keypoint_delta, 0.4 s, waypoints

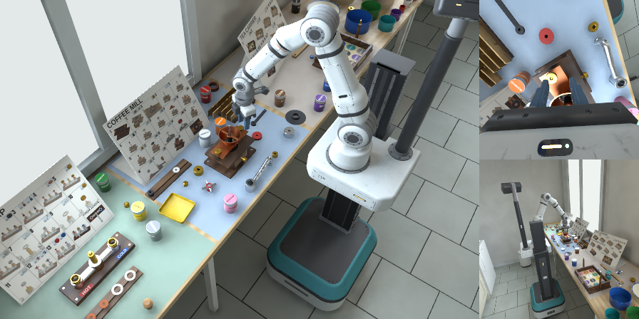R 17 1250 1176, 0 100 0, 47 0 -88, 38. Base. Camera 1410, 0 78 62, 100 0 0

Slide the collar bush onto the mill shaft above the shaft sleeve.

R530483415493499498504500504 B500500500
